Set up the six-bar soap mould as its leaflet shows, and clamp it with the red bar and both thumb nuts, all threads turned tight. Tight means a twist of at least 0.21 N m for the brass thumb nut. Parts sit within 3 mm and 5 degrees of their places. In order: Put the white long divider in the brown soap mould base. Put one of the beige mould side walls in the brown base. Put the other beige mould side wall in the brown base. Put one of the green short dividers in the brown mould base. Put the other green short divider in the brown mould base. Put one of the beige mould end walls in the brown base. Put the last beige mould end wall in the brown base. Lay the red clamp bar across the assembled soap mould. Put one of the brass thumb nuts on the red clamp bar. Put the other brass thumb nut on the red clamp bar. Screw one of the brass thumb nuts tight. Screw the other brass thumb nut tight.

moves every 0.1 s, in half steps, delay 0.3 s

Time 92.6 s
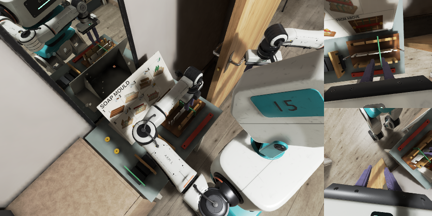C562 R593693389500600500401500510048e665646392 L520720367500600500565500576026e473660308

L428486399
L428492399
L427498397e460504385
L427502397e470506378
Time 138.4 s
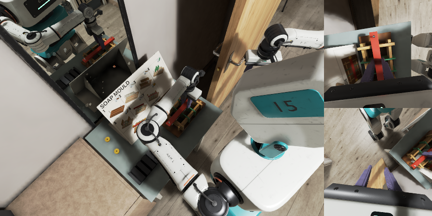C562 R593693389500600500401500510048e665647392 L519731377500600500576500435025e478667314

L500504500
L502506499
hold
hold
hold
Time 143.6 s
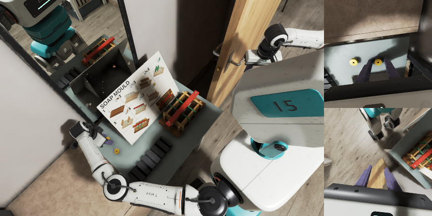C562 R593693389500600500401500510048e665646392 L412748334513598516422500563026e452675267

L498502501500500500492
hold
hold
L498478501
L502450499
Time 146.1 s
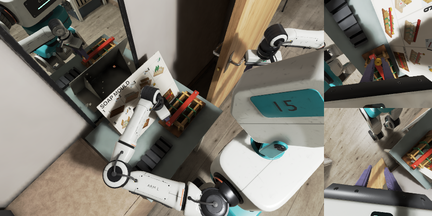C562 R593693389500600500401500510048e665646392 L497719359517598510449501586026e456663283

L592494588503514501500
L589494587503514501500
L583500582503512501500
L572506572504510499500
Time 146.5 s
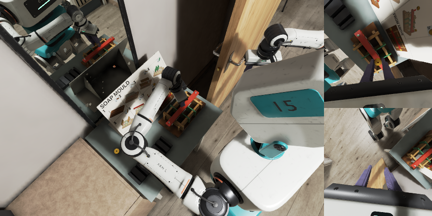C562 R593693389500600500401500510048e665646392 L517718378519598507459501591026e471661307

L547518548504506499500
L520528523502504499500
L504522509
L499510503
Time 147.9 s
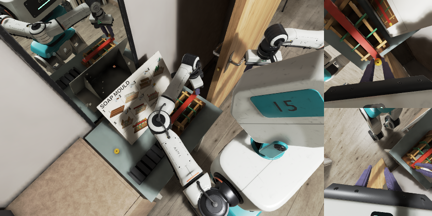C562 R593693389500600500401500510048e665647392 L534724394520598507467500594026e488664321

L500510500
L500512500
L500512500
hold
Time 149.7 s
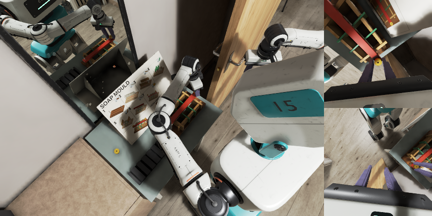C562 R593693389500600500401500510048e665647392 L534727394520598507467500595048e488665321

R481508501500486500490 L500476500
R459516503500470500500 L497454495500498500500
R435524507500452500500 L477450479499494503500
R416530508500438500500 L450458461499488503500
R402536508500430500500e410476531 L425478442499482503500
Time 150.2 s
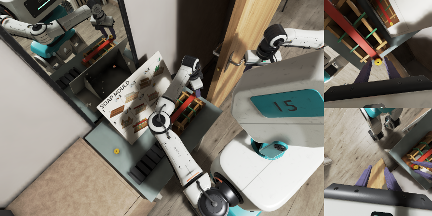C562 R590694389500600500400500503048e661645394 L534723394520598507467500594048e488662321

R393540509501424502500e403484528 L410498426498478504500
R391542510501420502500e400496526 L404506420495476503500
R390542511499418503500e396506521 L404506420493474504500
R390542511499420503500e396512514 L404506420493474504500
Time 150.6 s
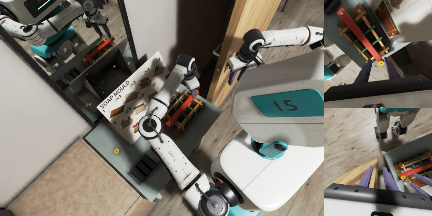C562 R571701391502600499410501456038e642640401 L521716384516598509457499590048e473659309

R394540510502422503500e402518508 L404506420496476505500
R407540509502432503500e416524503 L404506420496476505500
R425540507499446503500e432522499 L404506420493476504500
R456538506501466502500 L405506419493476504500
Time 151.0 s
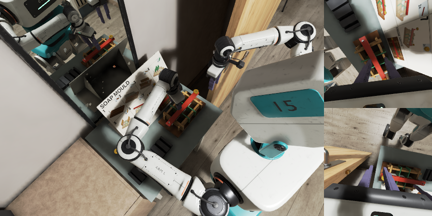C562 R547710393502600499452500412038e618643404 L500717366511599509440499580048e459660289

R481532503502486503500 L405506419493476504500
R496520501 L405506419495476503500
R501508502 L405506419495476503500
R501504502500500500500 L404506420493476504500
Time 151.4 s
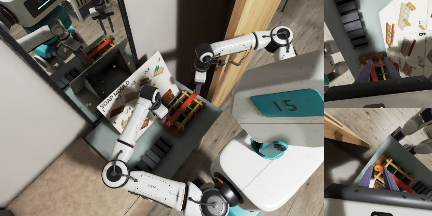C562 R534719394501600500485500401038e607647404 L479719348506599508427499568048e452660269

L401506424492476503500
R500500500 L399506431492476503500
L394506441495476503500
L387514460495476503500
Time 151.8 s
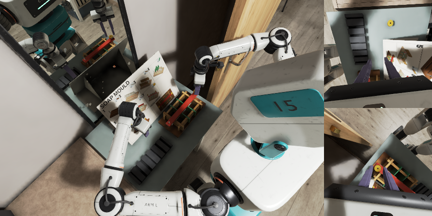C562 R534721394500600500485500401038e608648404 L458720331503600505415500553048e451662251

L391528477495480503500
L426554489495488503500e499508513
L463572498497494502500
L487564502
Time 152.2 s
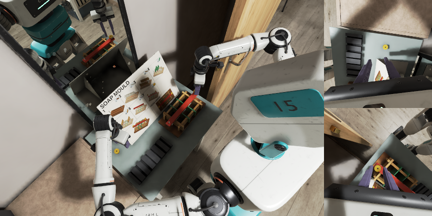C562 R534721394500600500485500401038e608648404 L434722319501600502407501537048e451664246

L498546501
L501524502
L501510502501500502500
hold
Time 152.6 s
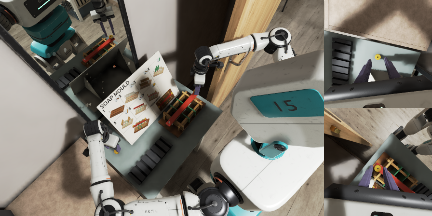C562 R534721394500600500485500401038e608648404 L426736318501600500406501533048e451667248

hold
hold
R498512501 L502522499
R498524501 L502542496
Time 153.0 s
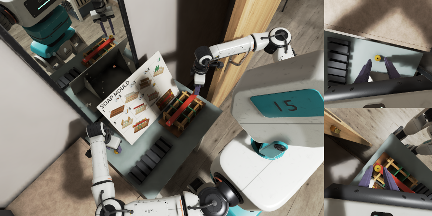C562 R534721394500600500485500401038e608648404 L426738318500600500406500533048e451667247

R498526501 L501548497
R500520500 L500540500
R500512500 L501522502
hold
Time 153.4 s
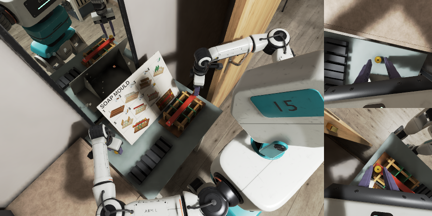C562 R533725394500600500485500401038e607650405 L426745318500600500406500533048e451670247

L500500500
R500498500500500500482 L500500500500500500472
R500500500
hold
L500500500
hold
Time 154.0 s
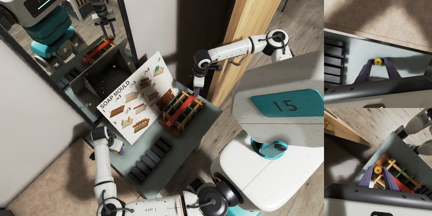C562 R533726394500600500485500401038e607650405 L426748318500600500406500533048e451671248

hold
L500500500500500500492
hold
hold
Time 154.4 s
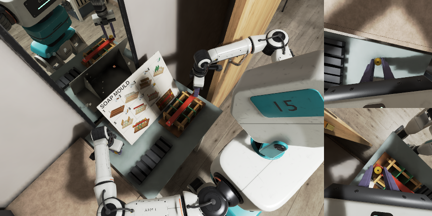C562 R533726394500600500485500401036e607650405 L426748318500600500406500533026e451671248

hold
R500500500500500500490 L502478499
L503450501
L511422502500502500500
L521404503500504500500
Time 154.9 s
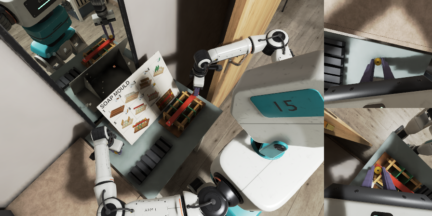C562 R533726394500600500485500401027e607650405 L427746318500600500406500533026e451670247

L545402506500510500500
L570412511499516498500e501466502
L592444523499522498500
L606472537499526498500
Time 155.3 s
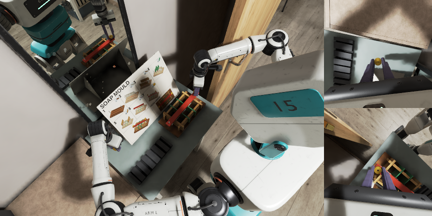C562 R533726394500600500485500401027e607650405 L432727319499600501407499537026e452665246

L610488549499528498500
L609494555499528498500
L606494559499530498500
L608494561502530499500
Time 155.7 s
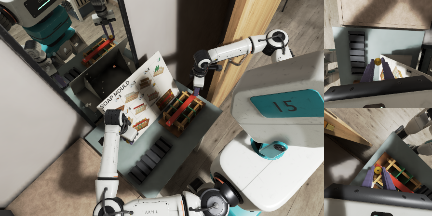C562 R533726394500600500485500401027e607651405 L454718326499600500415499553026e451661252

L608494561502528499500e513486585
L605496560500528500500
L596498554502526499500
L583504546501522497500
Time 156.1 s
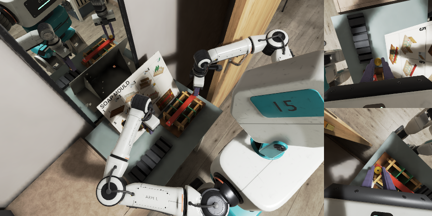C562 R533726394500600500485500401027e607651405 L478717339499600500429500571026e453659269

L553518529501514497500
L524526515
L507520503502502499500
L500510500
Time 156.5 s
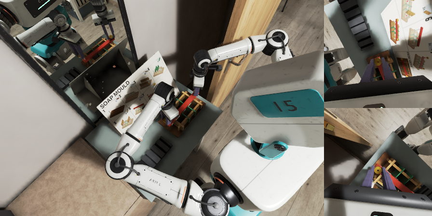C562 R533726394500600500485500401027e607651405 L495719349500600500442500581026e457658285

L498504501
hold
L500500500
hold
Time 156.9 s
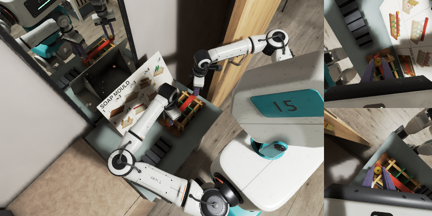C562 R533726394500600500485500401027e607651405 L496722350500600500442500582026e457660285

hold
L502502499
L501506497
L501510497
L502510499
L500510500
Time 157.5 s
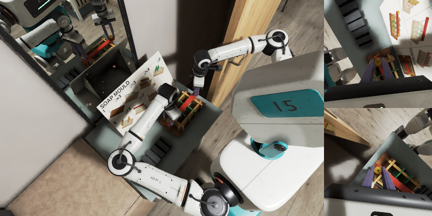C562 R533726394500600500485500401027e607651405 L496722350500600500442500582026e457660285

L500512500
L500512500
L500512500
L500510500
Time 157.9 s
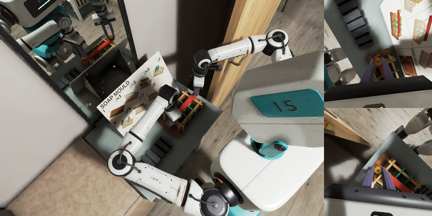C562 R533726394500600500485500401027e607651405 L496725350500600500442500582026e457662285

L500506500
hold
hold
R500500500500510500500 L500504500500510500500
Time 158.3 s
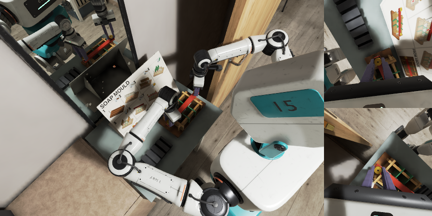C562 R533726394500600500485500401027e607651405 L496727350500600500442500582026e457662285

R500500500500526500500 L500504500500526500500
R500500500500562500500 L500504500500562500500
R500500500500598500500e498486497 L500504500500598500500
R500500500500614500500 L500504500500614500500
R500500500500616500500 L500504500500618500500
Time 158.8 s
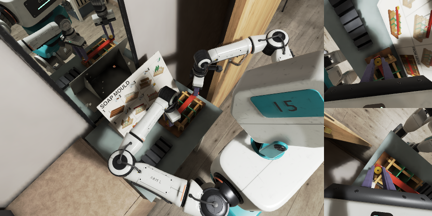C562 R533726394500600500470500405027e607650405 L496727350500600500455500589026e457663285

R500500500500616500500e499486496 L498504501500618500500
R501500502500618500500 L498504501500618500500e500498500
R501500502500618500500 L498504501500618500504
R501500502500616500500 L501504502500620500500
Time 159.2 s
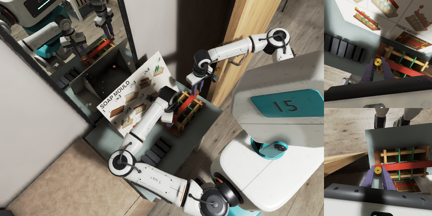C562 R533726394500600500408500460027e607647404 L496727349500600500538500592025e457664285

R501500502500616500500 L501504502502618499500
R501500502500618500500e497480492 L501504502502618499500
R503500501500618500500 L501504502500618500500
R503500501500616500500 L501504502500618500500
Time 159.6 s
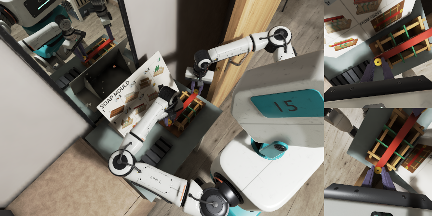C562 R533726394500600500411500547027e607644403 L496727349500600500596500528025e457664285

R503500501499616498500 L501504502500618500500
R503500501499618498500e493476490 L501504502500618500500
R503500501500618500500 L501504502500618500500
R503500501500616500500 L501504502500620500500
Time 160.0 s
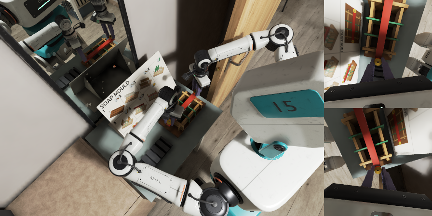C562 R533727394499600500481500598027e606641402 L496727349500600500582500443025e457665286

R503500501499616498500 L501504502500620500500e500498500
R502500499499618498500 L503504501500618500500
R502500499500618500500e493474486 L503504501500618500500
R502500499500616500500 L503504501499618498500
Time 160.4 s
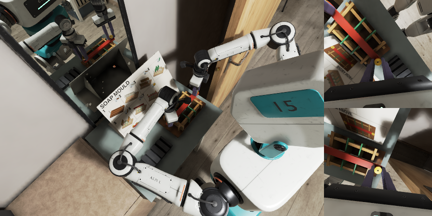C562 R533727394499600500564500577027e605635399 L496727349500600500507500400025e457665286

R502500499500616500500e496490493 L502504499500618500500
R502500499500616500500 L502504499500618500500
R502500499500616500500e500502500 L502504499498618501500
R502500499500612500510 L502504499498612501512
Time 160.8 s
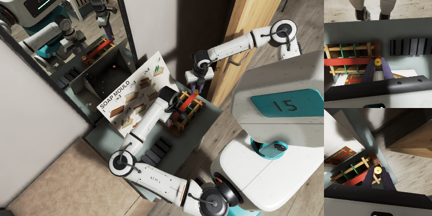C562 R533727394500600501600500498027e603631397 L496727350500600500427500432025e457665285

R502500499500578500500 L500504500498578501500
R500500500500538500500 L500504500500540500500
R500500500500506500500 L500504500500508500500
R500500500500478500500 L500504500500480500500
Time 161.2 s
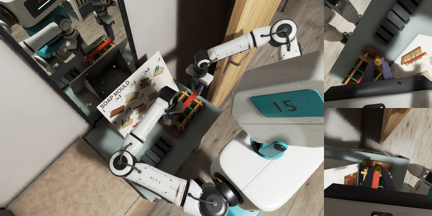C562 R533727394500600501565500424027e603630396 L496727350500600500400500508025e457666286

R500500500500438500500 L500500500500438500500
R500500500500402500500e503512508 L500498500500402500500e500492500
R500500500500386500500e508526516 L500498500500386500500
R498500501500384500500 L500500500500384500500
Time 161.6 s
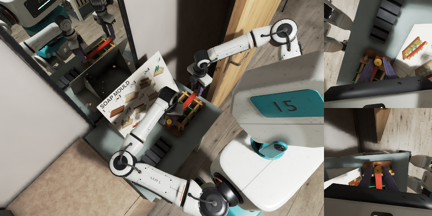C562 R534727394500600500569500427037e603631397 L496728350500600500400500505037e457667285

R500502500500384500500 L500502500500384500500
R500500500500382500500 L500500500500382500500
R500500500500382500500e506516508 L500500500500382500500
R498500501498384501500 L500500500500384500500
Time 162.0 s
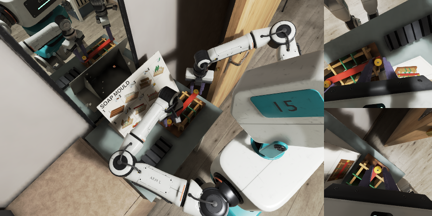C562 R533727394500600500600500504037e605637400 L496727350500600500431500428037e457665286

R500500500500384500500 L502500499502384499500
R500502500500384500500 L502500499502382499500
R500500500500382500500e503514505 L500500500500382500500e500492500
R500500500500382500500 L498500501499384498500
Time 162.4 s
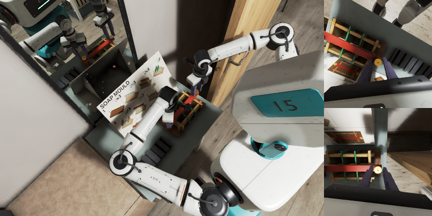C562 R533727394500600500559500580037e606641402 L496727350499600500513500401037e457665286

R500500500500384500500 L500500500500384500500
R500502500500384500500 L500500500500384500500
R499500498500384500500e499512503 L500500500500384500500
R500500500500384500500 L500500500500382500500
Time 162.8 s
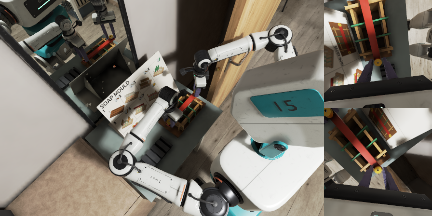C562 R533727394500600500474500597037e607645403 L496727350500600500585499448037e457665285

R500500500500382500500 L500500500500382500500
R500500500499382498500 L500500500500384500500e500494500
R500500500499384498500 L500500500500384500500
R497500499500384500500 L500500500500384500500
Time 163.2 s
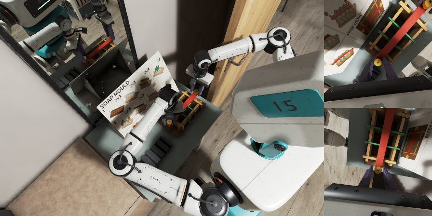C562 R533727394500600500409500541037e607648404 L496727350500600500594500534037e457665285

R501502502500384500500 L500502500500382500500
R501500502500384500500 L500500500500382500500e502492499
R500500500500382500500e502504499 L500500500500384500500
R499498498500388500484 L500498500500390500483
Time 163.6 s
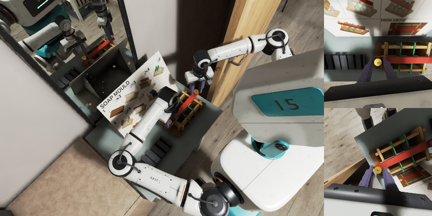C562 R533727394500600500411500454037e607651405 L496727350500600500533500595037e457664285

R499498498500424500500 L502498499500422500500
R502504499500460500500 L502502499497460499500
R501500502500484500500 L500500500500486500500
L500500500500496500500
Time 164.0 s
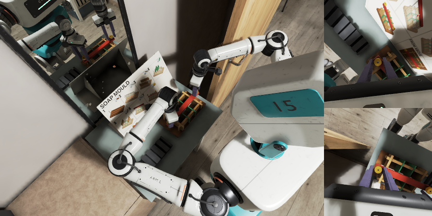C562 R533726394500600500474500403037e607653405 L496727350500600501452499588037e457662285

hold
L500500500500500500494
R500500500500500500491
hold
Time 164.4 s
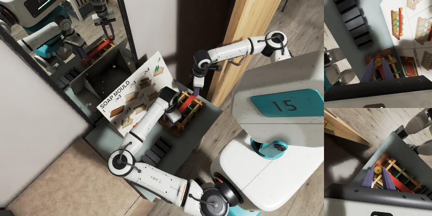C562 R533727394500600500485500401027e607653405 L496727350500600500442500581025e457662285

hold
R500500500500510500500 L500500500500510500500
R500500500500526500500 L500500500500526500500
R500500500500562500500 L500500500500564500500
R500500500500598500500 L500500500500598500500
R500500500500614500500e498486497 L500500500500614500500
R500500500500616500500 L500500500500616500500
